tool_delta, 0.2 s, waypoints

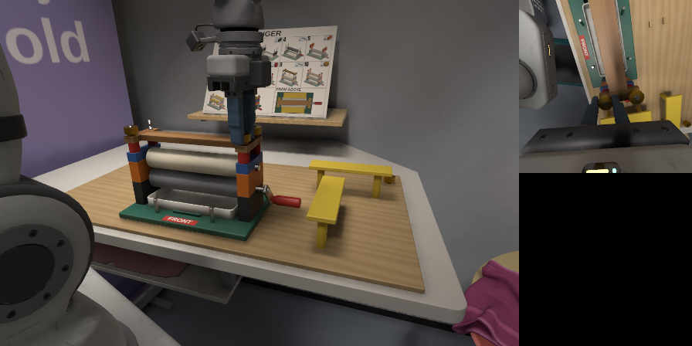R -30 118 477, -1 100 -1, 46 2 89, 24. Camera 299, -1 36 93, 100 2 0

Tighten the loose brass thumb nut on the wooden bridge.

R499501500500500562492
